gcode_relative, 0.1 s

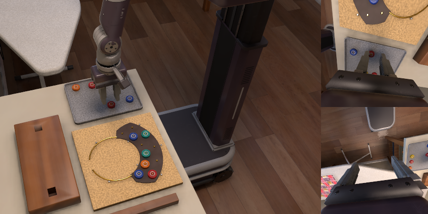R 318 -146 234, 0 0 -100, 0 100 0, 94. L 448 223 67, 1 1 -100, 100 5 1, 32. Base. Camera 639 991 924, -29 -60 -75, -93 36 7

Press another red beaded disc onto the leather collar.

T2 G91 G1 X5.0 Y-22.1 Z-1.7 A-0.3 B0.0 C0.0 S32.4
